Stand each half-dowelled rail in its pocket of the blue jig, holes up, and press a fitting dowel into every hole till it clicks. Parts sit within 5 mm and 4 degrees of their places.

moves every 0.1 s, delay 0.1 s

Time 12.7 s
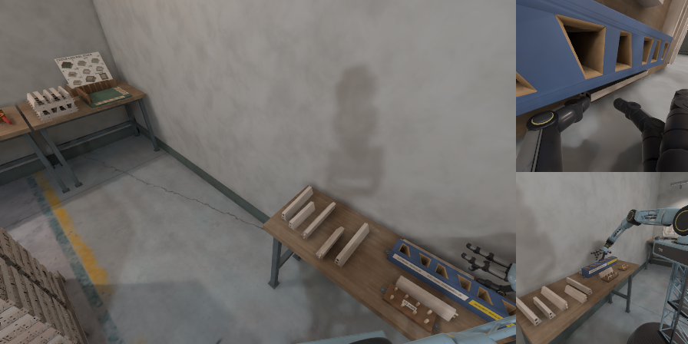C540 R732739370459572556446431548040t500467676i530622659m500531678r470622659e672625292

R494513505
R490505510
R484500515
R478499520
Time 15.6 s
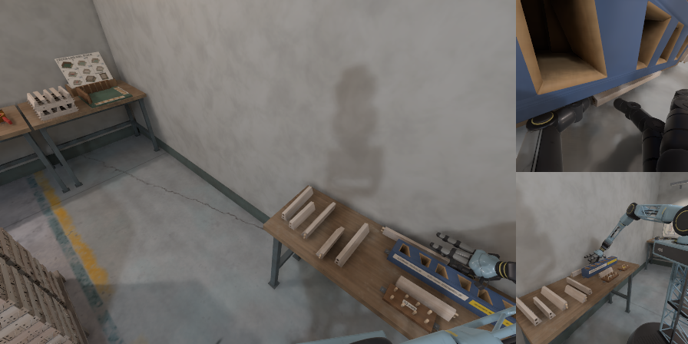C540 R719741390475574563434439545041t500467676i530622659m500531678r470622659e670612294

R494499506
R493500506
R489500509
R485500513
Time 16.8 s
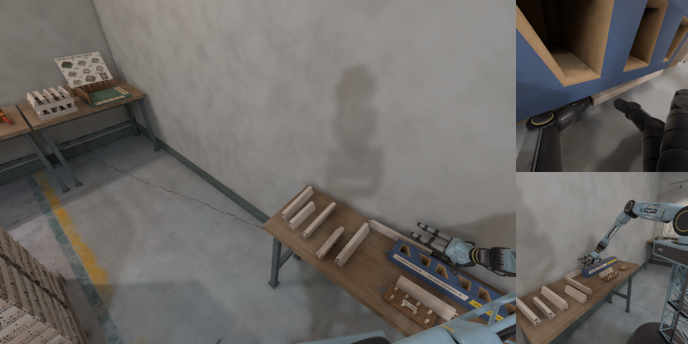C540 R703741405476573563434440545041t500467676i530622659m500531678r470622659e668607302

R485500512
R488499510
R493499507
R495499504
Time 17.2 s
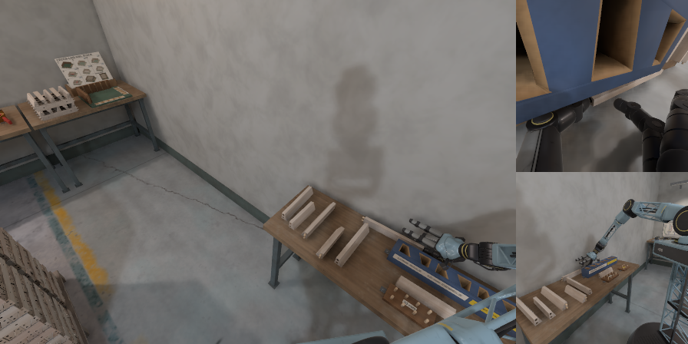C540 R698741409476574563434440545041t500467676i530622659m500531678r470622659e667606303

R498500501
hold
hold
R496500503
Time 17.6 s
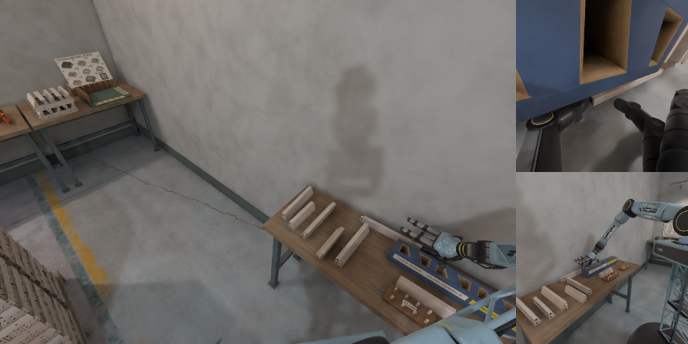C540 R696741410476573563434440545041t500467676i530622659m500531678r470622659e667606304

R492500506
R486499511
R483499513499500501500
R480499515498499501500
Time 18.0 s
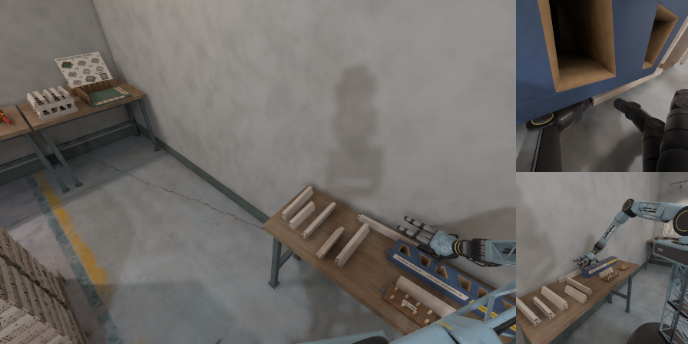C540 R692741414475574563434439545041t500467676i530622659m500531678r470622659e666605306

R478500516498499501500
R477500516498499502500
R477500516498499502500
R478500516498499502500
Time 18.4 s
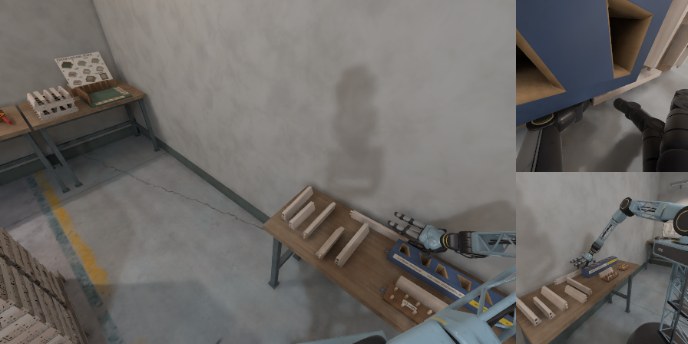C540 R683741420473575561435439546041t500467676i530622659m500531678r470622659e663603312

R477500517498499502500
R477499516498499502500
R477499517498499501500e489495520
R477499516498499501500e489495520
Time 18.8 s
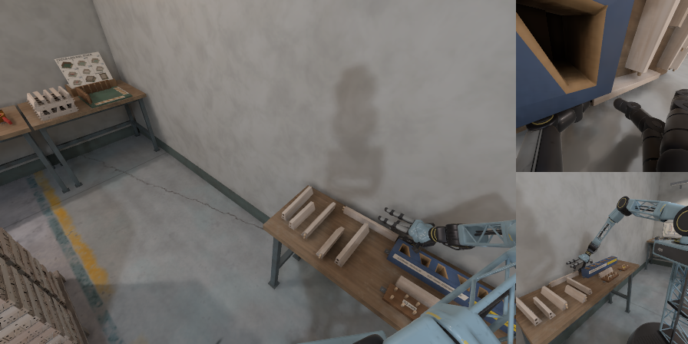C540 R675741426470576558436439547041t500467676i530622659m500531678r470622659e660602318

R477499516498499502500e489496519
R481500513498499502500
R485500510
R490500507
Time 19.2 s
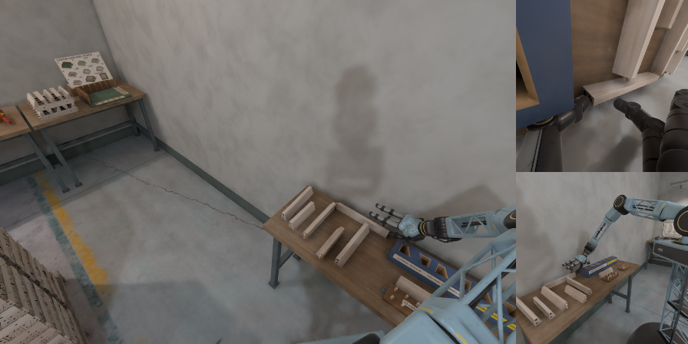C540 R666741432468577556437439548041t500467676i530622659m500531678r470622659e656601325

R494500503
R498500501
hold
hold
hold
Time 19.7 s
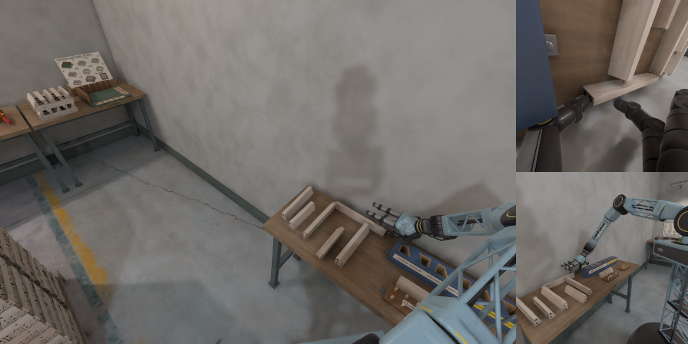C540 R664741434468576556437439547041t500467676i530622659m500531678r470622659e655601327

R502495498
R503488497
R503478497
R501472499499500500500
R494475505496500499500
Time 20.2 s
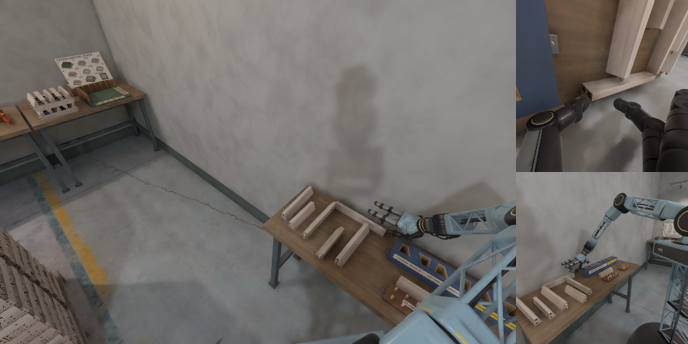C540 R665737433468576556437439547041t500467676i530622659m500531678r470622659e655597325

R483484512493499497500
R467493524490499494500e465478539
R457496533487500493500e457480545
R451498536486501492500e451485551
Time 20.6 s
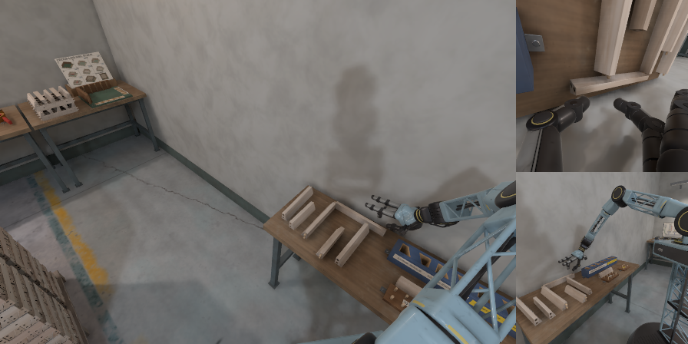C540 R656729439472583548434447553041t500467676i530622659m500531678r470622659e642586338

R451500537486501492500e447490552
R452502537486500492500e444496551
R452502537486500492500e444503549
R450502538486500492500e445509546
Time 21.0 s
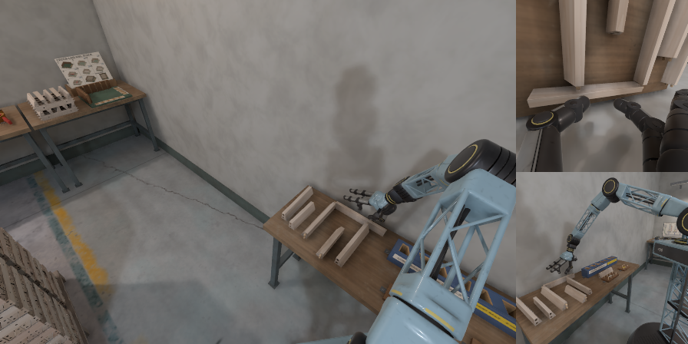C540 R637729453481593531430465562041t500467676i530622659m500531678r470622659e621584357

R447503540485501491500e446517544
R443504543484501490500e447527542
R449505539486501491500e452533538
R460504531489500493500
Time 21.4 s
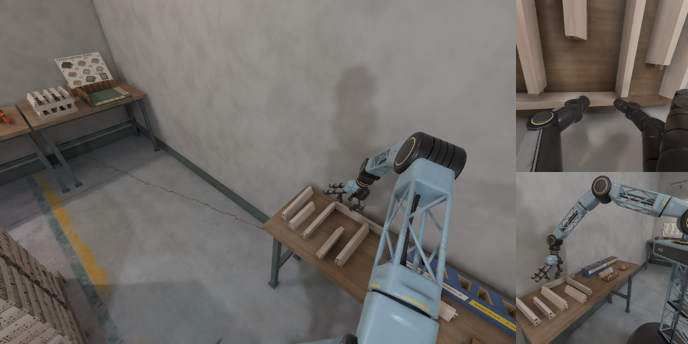C540 R619731467490599514428483567041t500467676i530622659m500531678r470622659e606590370

R477505520493500495500
R490509512
R499511507
R502508503500500500500
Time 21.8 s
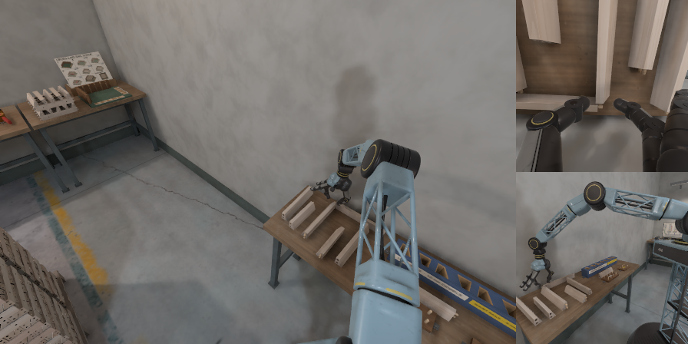C540 R608733477497600503428496569041t500467676i530622659m500531678r470622659e593602380

R501504502
hold
hold
R501501500
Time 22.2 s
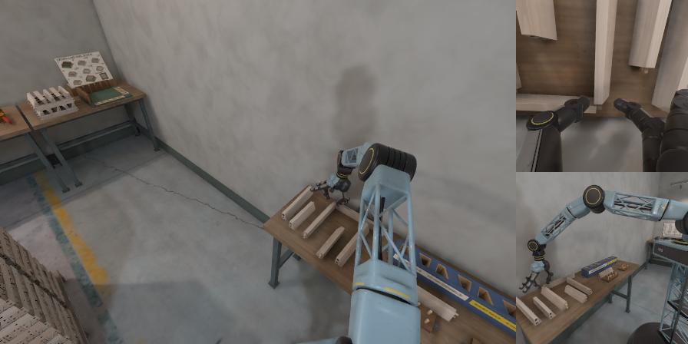C540 R608735477497600503427496569041t500467676i530622659m500531678r470622659e593604380

R501507500
R502514500
R501521501
R501524501t500502500i500503497m500498500r500503497
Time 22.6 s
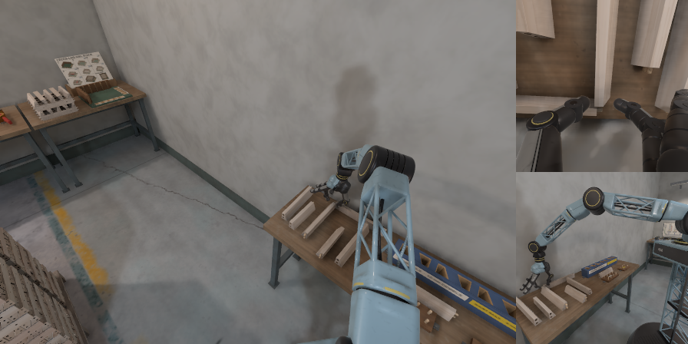C540 R609740478497600503427496569041t500467676i530622659m500531678r470622659e593608381

R499522500t500505500m500495500
R500517500
R499512500t500505500i500503497m500495500r500503497
R500510500t500505500m500495500
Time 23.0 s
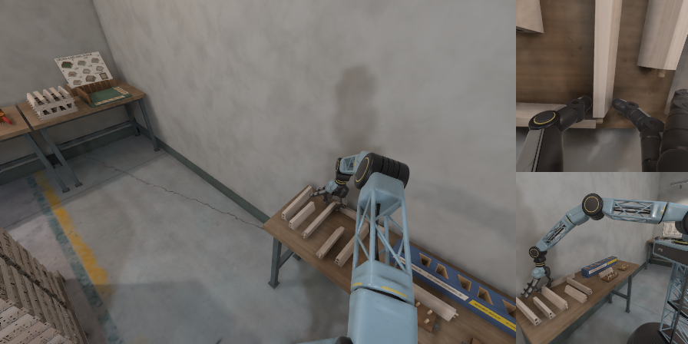C540 R609748478497600503427496569032t500471676i530621660m500526678r470621660e593614382

R500506500t500505500m500495500
R500503500t500505500m500500499
Rt500510497i500502498m500483494r500502498
Rt500521492i500499501m500466485r500499501
Rt500527487i500495504m500457478r500495504
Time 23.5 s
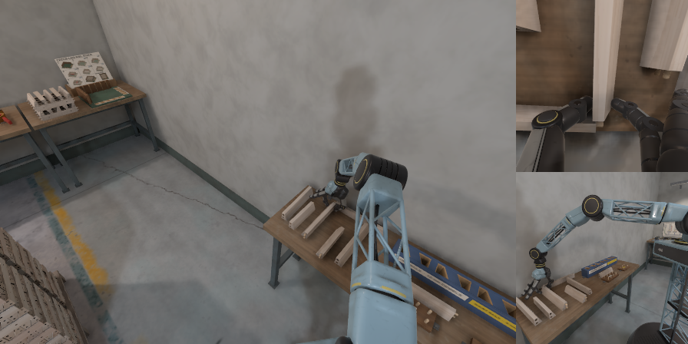C540 R609748478498600503427497569026t500474676i530620661m500524678r470620661e593615383

R499501500t500523490i500493506m500465483r500493506
R500499500t500521492i500492506m500468486r500492506
R499496499t500519493i500493505m500471488r500493505
R499490499t500517494i500495503m500473489r500495503
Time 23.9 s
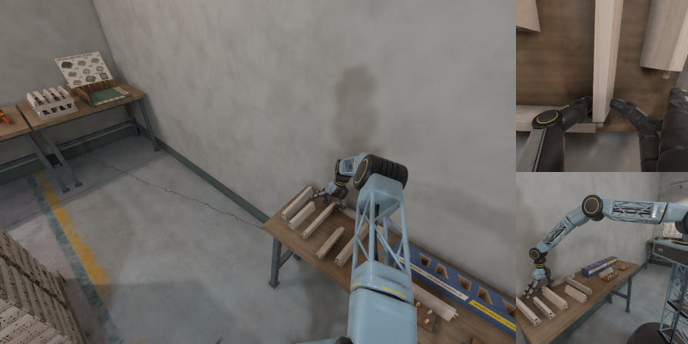C540 R609748478497600503427496569024t500475675i530612668m500523677r470612668e593614382

R498479498t500516494m500475490
R496468497t500515495i500501499m500477491r500501499
R493455494t500514495
R490445490500499500500m500478492
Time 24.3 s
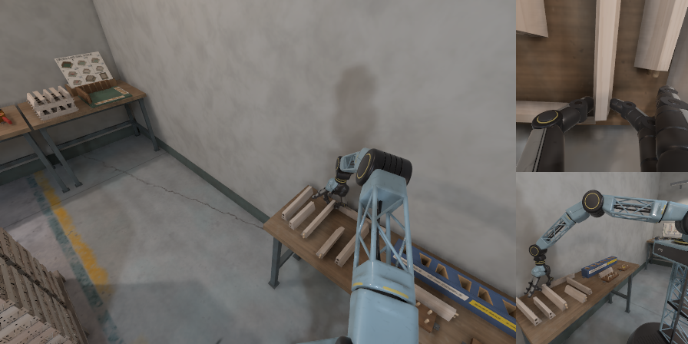C540 R607739477497600503427496569023t500475675i530603673m500522677r470603673e592603380

R487438486m500479492
R483436482499499500500
R479438478498499500500
R475442474498498500500
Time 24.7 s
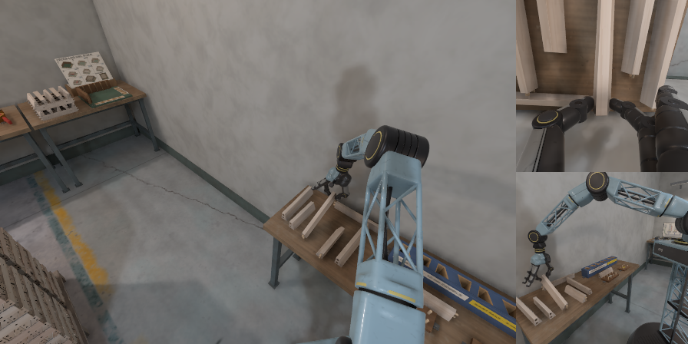C540 R603718472498600504427495568022t500476675i530603673m500521677r470603673e590584375

R471446469m500481493
R467450466498499499500
R464457463
R462464461
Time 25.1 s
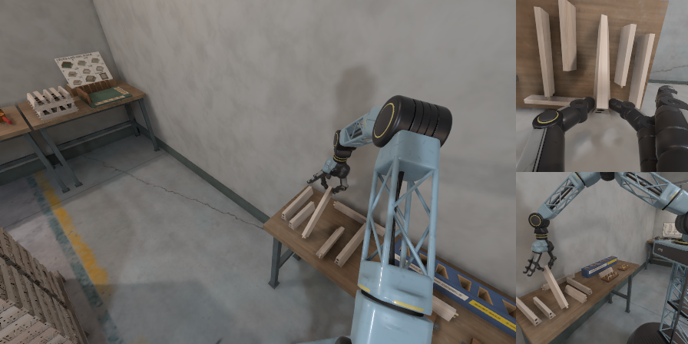C540 R589694458499600503426497567020t500477675i530603673m500520677r470603673e581556361

R465474463498499500500
R470480469
R480486479
R490488487498500500500
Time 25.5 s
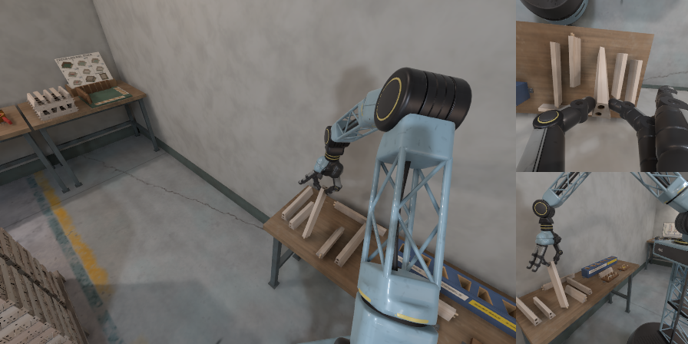C540 R578685445499600502425498566019t500477675i530603673m500520677r470603673e576545353

R502487492
R513485493
R527480489499499500500
R539476484
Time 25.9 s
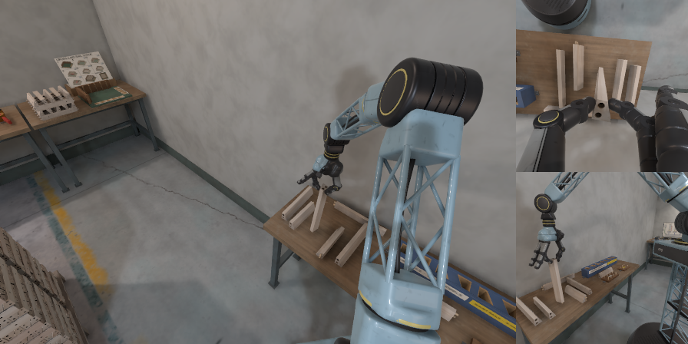C540 R579678440500600501425499566018t500478675i530603673m500519677r470603673e576539347

R549472480500499500500
R555470477500498500500
R560473475499497500500
R562478474499497500500
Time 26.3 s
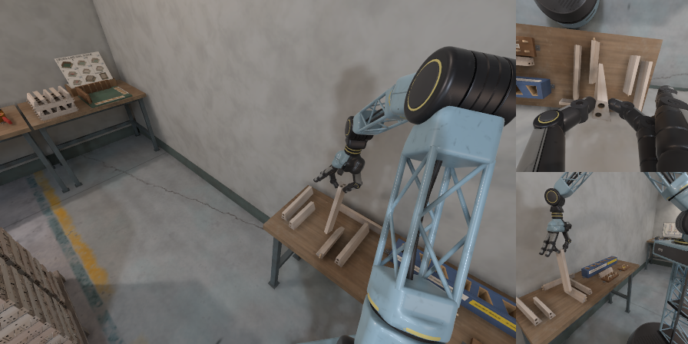C540 R599667432500600501423499564018t500478675i530603673m500519677r470603673e584533336

R563484473
R563487471500498500500
R563490470500497500500
R564491471499496500500
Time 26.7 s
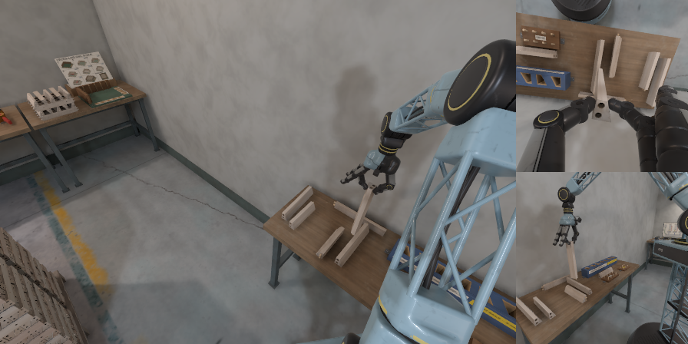C540 R624661421499600501421499561018t500478674i530603673m500519677r470603673e594531327

R564492471499497500500
R564493471500497499500e527503483
R564493470500497499500
R564492470500497499500
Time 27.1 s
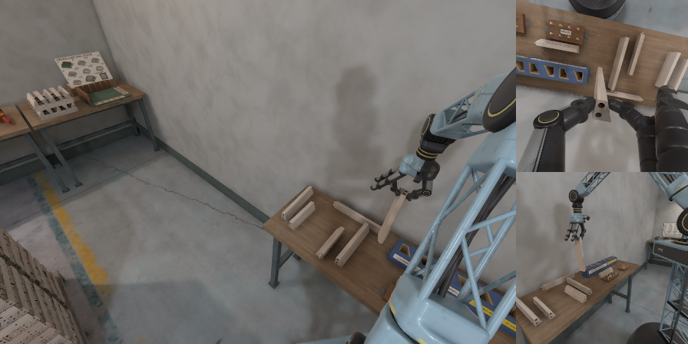C540 R650658409500600500418499557018t500478674i530603673m500519677r470603673e605532320

R563493471500497500500
R561494472500497500500
R556495474
R547496478500498499500
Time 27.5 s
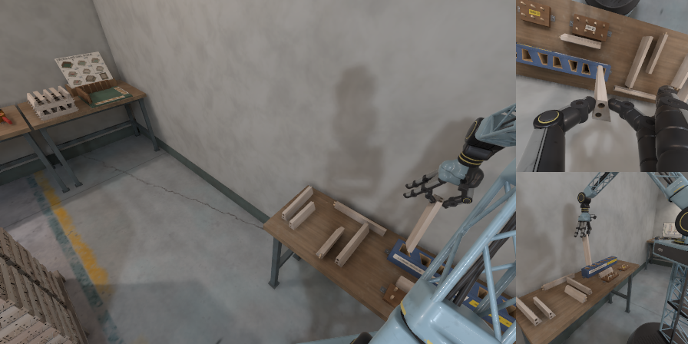C540 R676656397499600500415499553018t500478674i530603673m500519677r470603673e615536314

R532500485
R520503491
R510507497
R504508500
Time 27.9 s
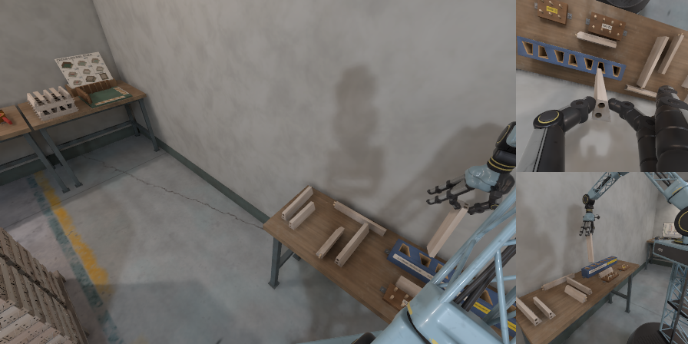C540 R688656391500600501415499552018t500478674i530603673m500519677r470603673e619538313

R500506501
R499503500
R499500500500499500500
hold
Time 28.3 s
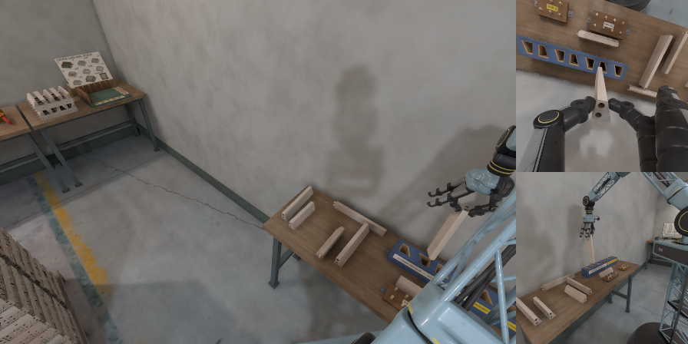C540 R689659391500600500415500552018t500478674i530603673m500519677r470603673e620539314

R500499500
hold
hold
R498500498
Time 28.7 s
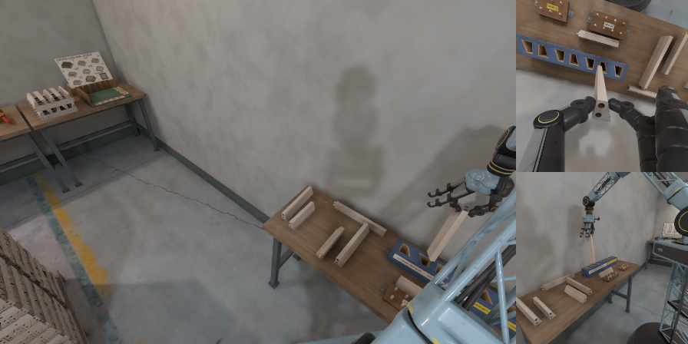C540 R689659391500600500414500551018t500478674i530603673m500519677r470603673e620539314

R497501495500500501500
R495501492501500502500
R494501490502500502500
R493504491502500502500
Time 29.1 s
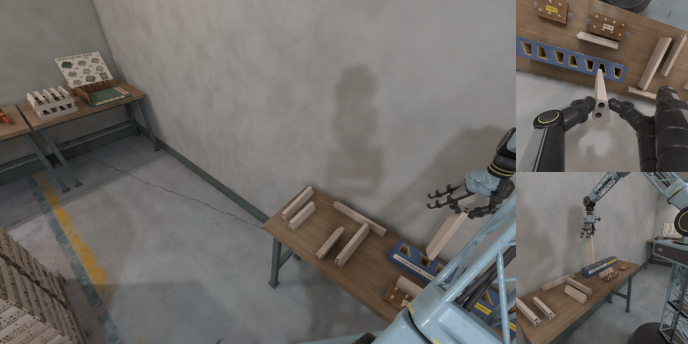C540 R688660390498600501414498551018t500478674i530603673m500519677r470603673e620539312

R494508493501500502500
R497510496
R500509498
hold
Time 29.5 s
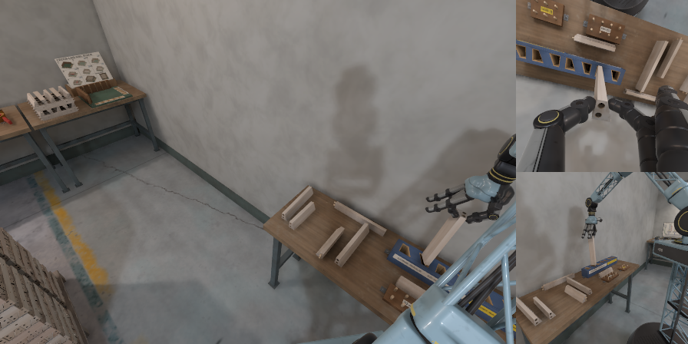C540 R685663387496600502414495551018t500478674i530603673m500519677r470603673e621538310

R500500500
hold
hold
R501499501
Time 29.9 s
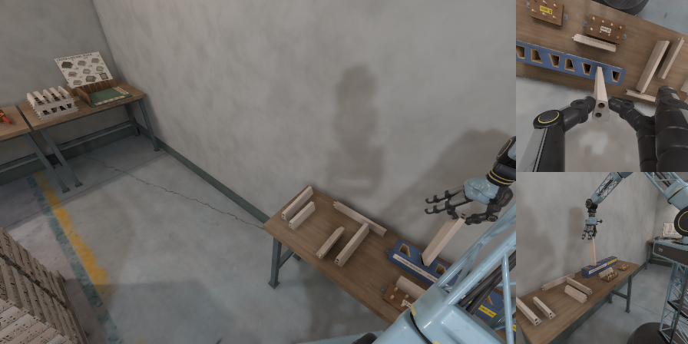C540 R686664387496600502414495551018t500478674i530603673m500519677r470603673e621538311

R502499502500499501500
R502500503
R502501503501500501500
R500504502
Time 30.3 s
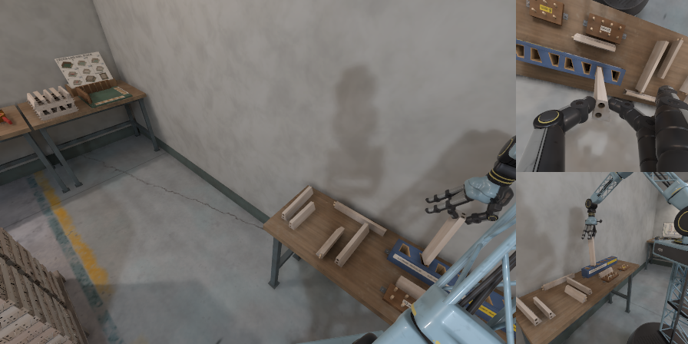C540 R686664387495600502414495551018t500478674i530603673m500519677r470603673e622539311

R500507500
R498508496
R496506492
R494505490
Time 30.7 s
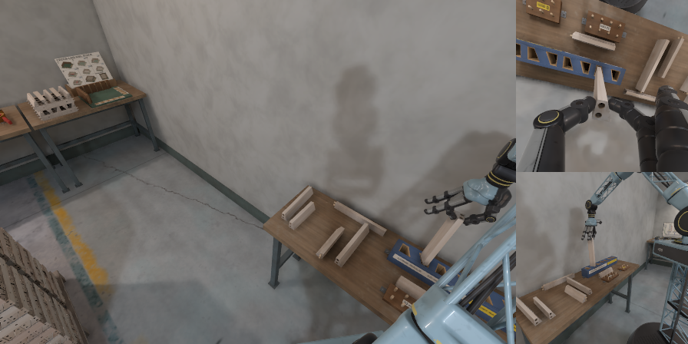C540 R686666388495600503414494551018t500478674i530603673m500519677r470603673e623540311

R494504490
R496503494
hold
hold
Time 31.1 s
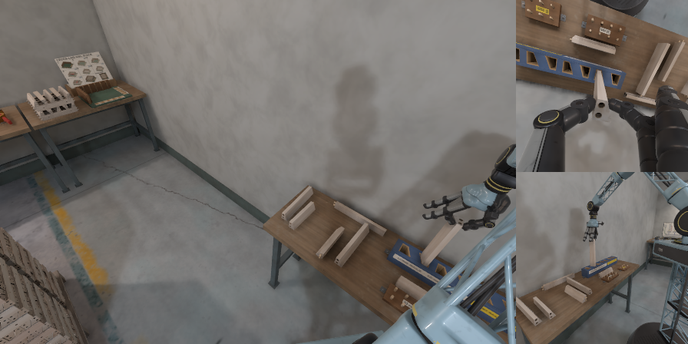C540 R684669384495600503414494551018t500478674i530603673m500519677r470603673e622539310

hold
R500506500499500499500
R499514500498500498500
R499521500498500497500
R499521501499500497500
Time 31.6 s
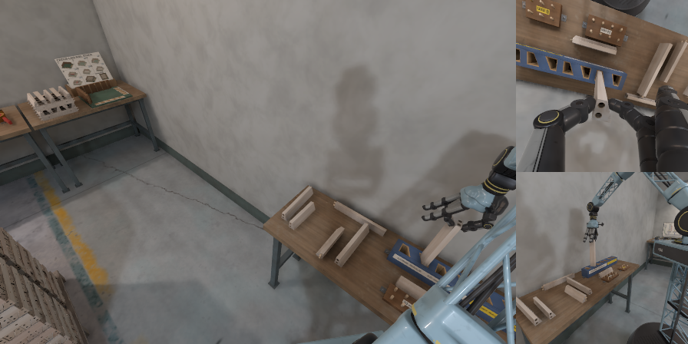C540 R684672384497600502414496551018t500478674i530603673m500519677r470603673e623540312

R499518500499500497500
R499513500t500509497i500504498m500486495r500504498
Rt500503499i500501499m500495499r500501499
Rt500499500i500501500m500501500r500501500
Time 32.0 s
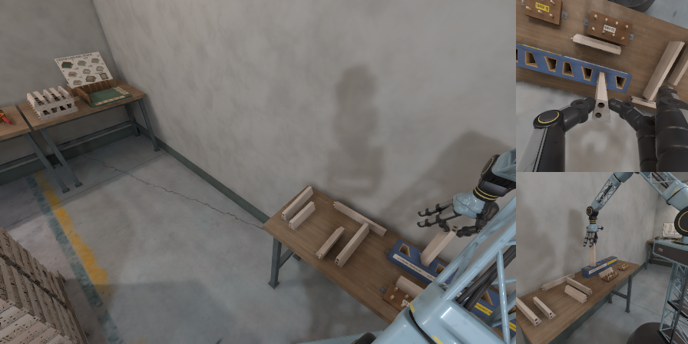C540 R684679384499600500414499551018t500478674i530603673m500519677r470603673e623542314

R500499500i500499501r500499501
R500497500t500499500i500496503m500501500r500496503
R500488500t500499500
R499479500t500498500i500502499m500502500r500502499
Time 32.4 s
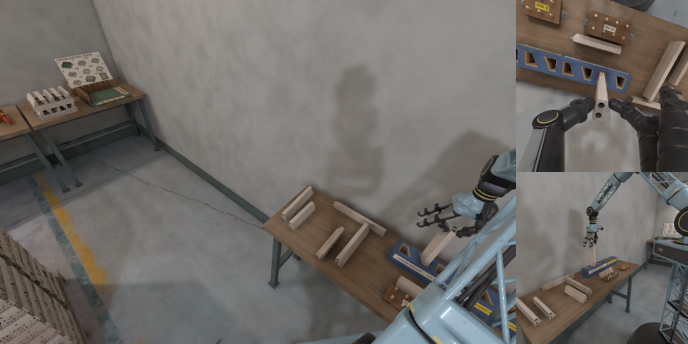C540 R684678384500600500414499551022t500476675i530603674m500521677r470603674e622541314

R495476503t500494500i500506496m500506500r500506496
R489481507499501500500t500492500i500513492m500509500r500513492
R476488516498502501500t500493501i500516489r500516489
R464496525498503502500t500495501i500512491m500505501r500512491
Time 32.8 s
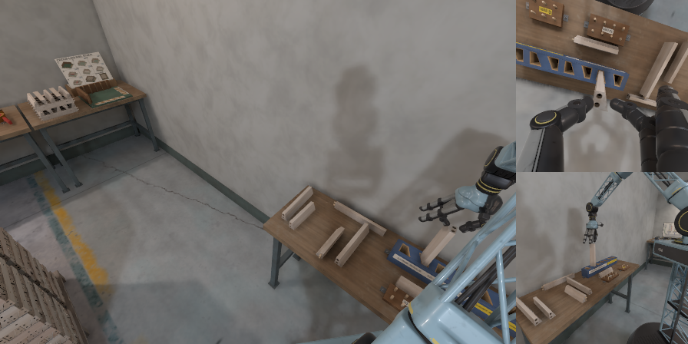C540 R681670386500600500414500552033t500471675i530606672m500527677r470606672e618537314

R455509530498503503500i500514489r500514489
R452522532498504503500i500510492r500510492
R452535533498504503500i500510491r500510491
R452543533498504502500i500508493r500508493
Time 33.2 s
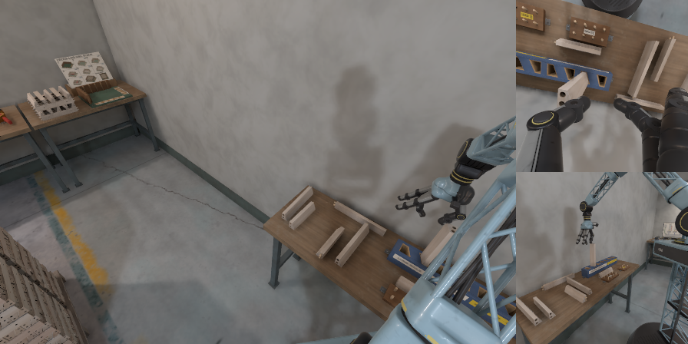C540 R663675398496600497417498556040t500468676i530619662m500531678r470619662e614540324

R453547533498504502500
R454548533498504502500
R454548532498503503500
R454549532499503503500
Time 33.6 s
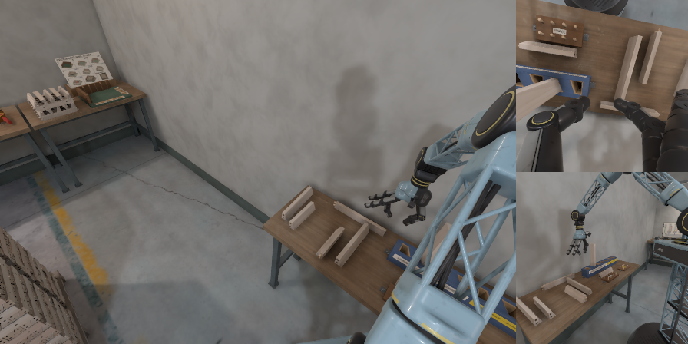C540 R647692410493600494420498560040t500468676i530623659m500531678r470623659e612548336

R454549532499504502500
R454548532499504502500
R454548532499504502500
R456548531499504502500
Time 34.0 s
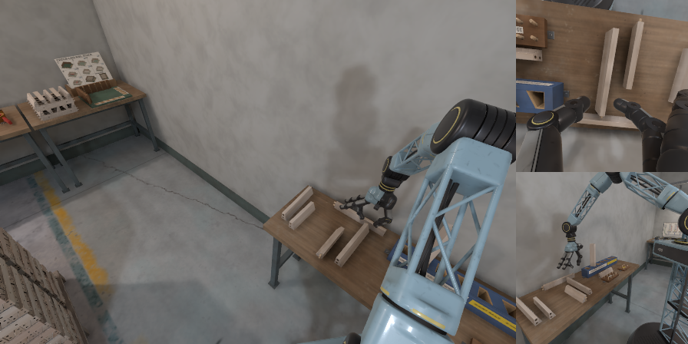C540 R625714425488599492424497565040t500468676i530623658m500531678r470623658e608566356

R461542527499503502500
R469535522499502502500
R483525515
R494519508501501500500
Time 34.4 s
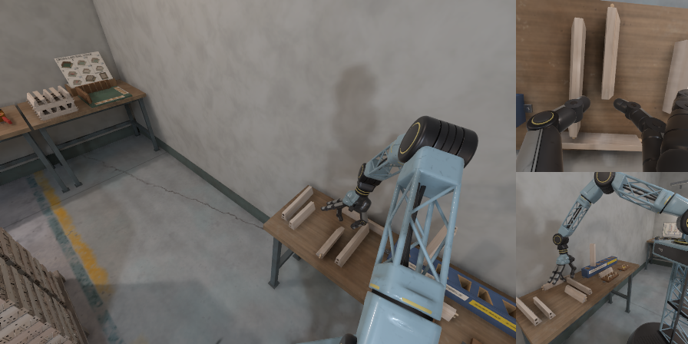C540 R611731435485598489427497568040t500468676i530623658m500531678r470623658e603580367

R500512504
R501507502
hold
hold
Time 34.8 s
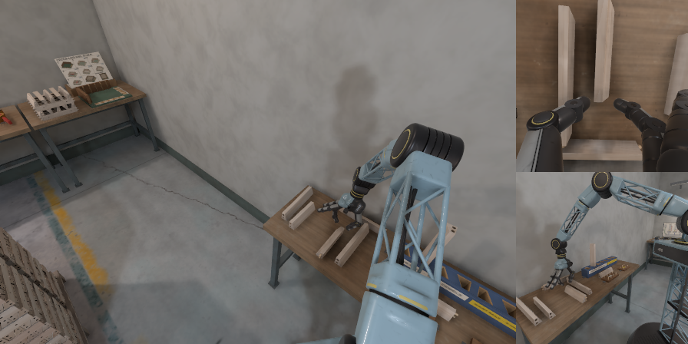C540 R610735437486598490428496569040t500468676i530623658m500531678r470623658e603582368

hold
hold
hold
R500507499
R500514497
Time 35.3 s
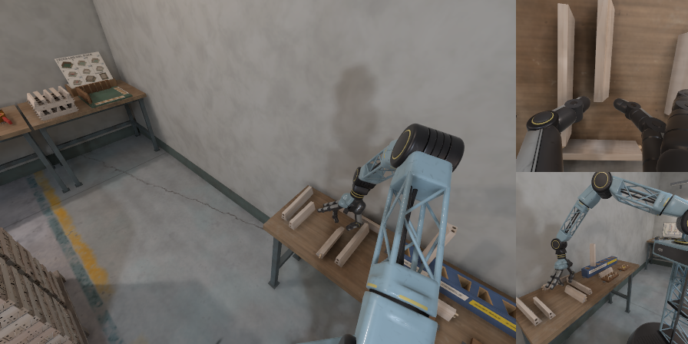C540 R610736437486599491427496569040t500468676i530623658m500531678r470623658e604583368

R499522497
R498523498500500500500t500501500m500498500
R497521498t500505500m500495500
R498516498m500495500
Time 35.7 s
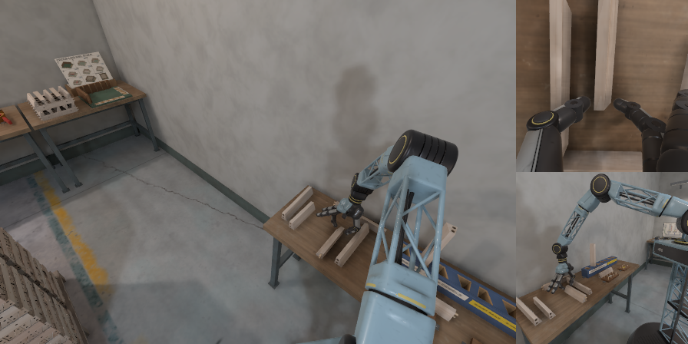C540 R610745436485598490427496569037t500468676i530623658m500529678r470623658e604589370

R498512498m500495500
R498510498t500505500m500495500
R499506499t500505500m500495500
Rm500500499
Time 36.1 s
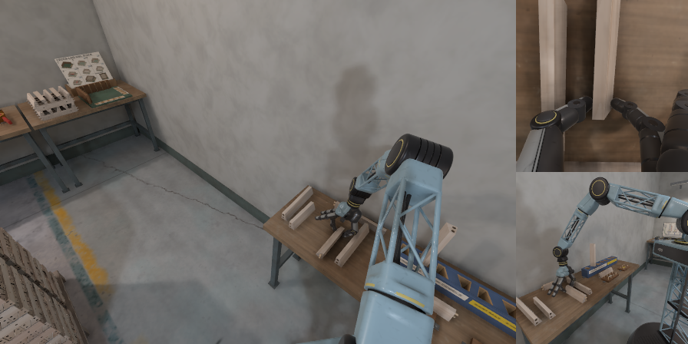C540 R609749436486598490427496569029t500473676i530623658m500525679r470623658e604591372

R500503500t500505499i500501499m500490497r500501499
Rt500516494i500498502m500472489r500498502
Rt500526488i500494505m500458479r500494505
R499501500t500522491i500491508m500466484r500491508
R499498499t500520492i500490508m500470487r500490508
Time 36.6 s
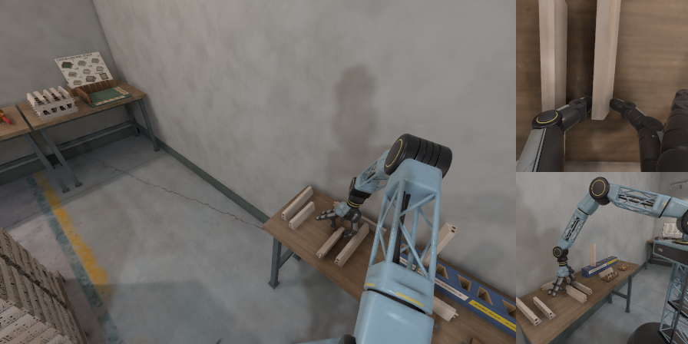C540 R609749436486599490427496569024t500475675i530619662m500522677r470619662e604591372

R499492499t500517494i500492506m500474489r500492506
R498484498501500499500t500515495i500494504m500476491r500494504
R496469495502499498500t500514495m500479492
R492455492502499497500t500513496m500480493
